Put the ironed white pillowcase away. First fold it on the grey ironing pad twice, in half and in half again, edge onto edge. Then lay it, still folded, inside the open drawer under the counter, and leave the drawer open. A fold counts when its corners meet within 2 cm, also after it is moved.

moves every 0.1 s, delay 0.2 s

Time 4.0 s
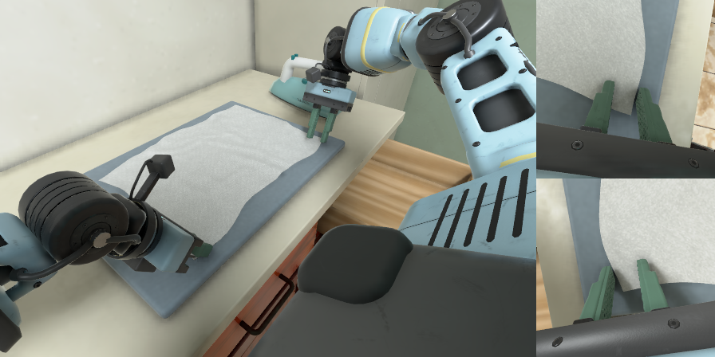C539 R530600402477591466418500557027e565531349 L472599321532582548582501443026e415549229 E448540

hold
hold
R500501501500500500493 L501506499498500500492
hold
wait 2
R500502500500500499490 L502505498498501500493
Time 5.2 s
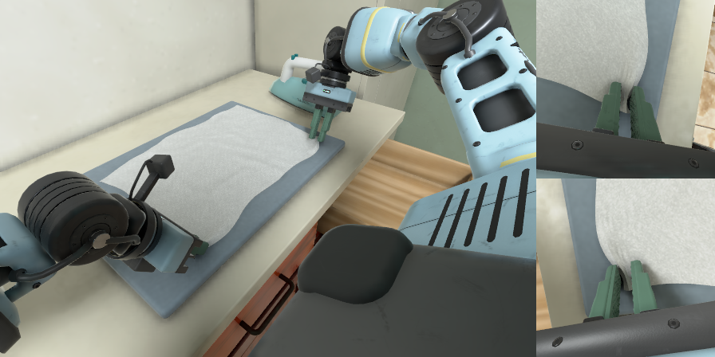C539 R530600402476591467418499557014e565531349 L472599321532582548582501443012e415548229 E448540

hold
L502504499
R501502500499500500503 L502504499498500500503
R501502500499500500495 L502504499498500500495
hold
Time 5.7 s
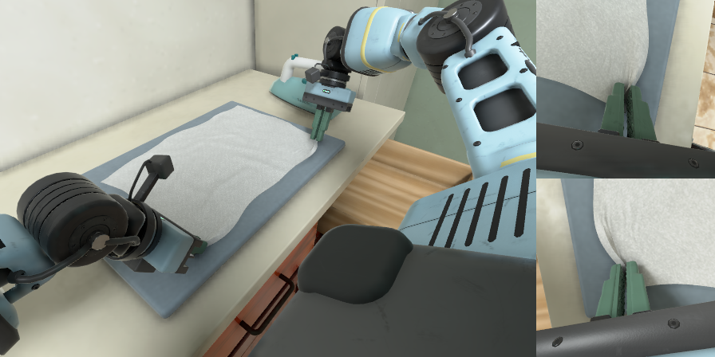C539 R530600402477592467418500557005e565531349 L472599321532581548583501444006e415548228 E448540

L502503499
L501503500
hold
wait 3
R496482493502501499500 L496483493499501500500
R493461486503501498500 L491463487499502500500e489477487
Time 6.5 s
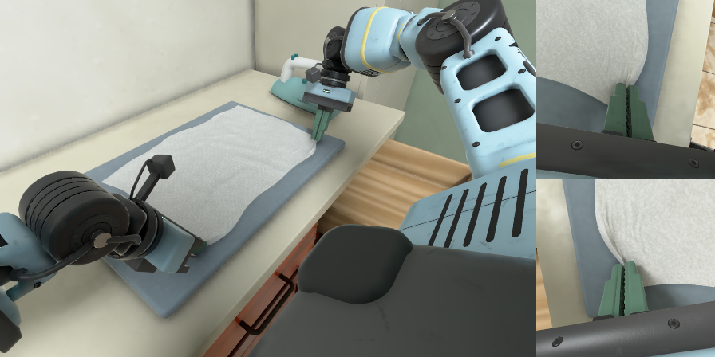C539 R530600402477591466418500557002e565531349 L472599321532582548583500444002e415548229 E448540

R491449482503501498500 L488450484
R492450482503502497500 L489451483500502500500
R492452483503502497500 L489453485
R492452484503501498500 L489453486
R492450483502501498500 L489452485499501500500
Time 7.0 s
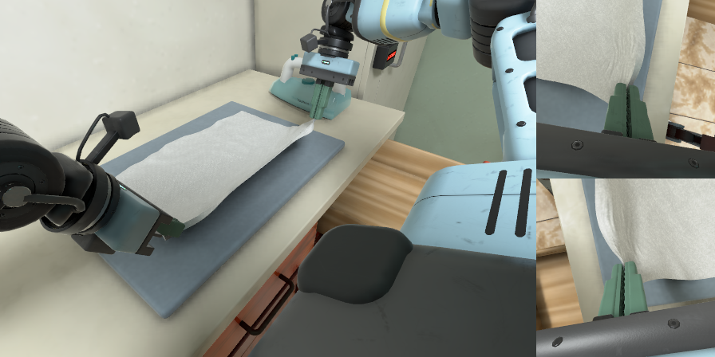C539 R526579394479594472419500559002e574520343 L468578314533582546581500441002e411538223 E448540

R493449483503502498500 L491451485500502500500
R495450485504502499500 L493450487502501498500
R498450487505501501500 L495450489504501497500
R499450489506501503500 L497449490506500496500
R500449489506502503500 L499448490506500495500e497483485
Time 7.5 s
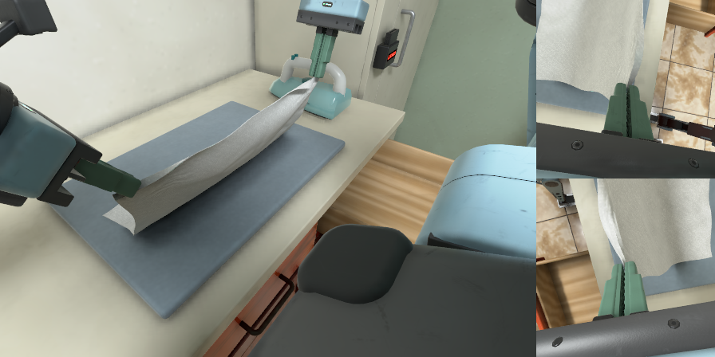C539 R522552385481596479421498561002e577507335 L463551306536581547580500440002e408527215 E448540

R501448489506502503500 L499448490506500495500e499481486
R500448490506502503500 L499448490507500495500
R497451492507501503500 L496450492507500494500
R493459496507501503500 L491458497506500495500
R483489508506502503500e492499502 L481488508502500498500
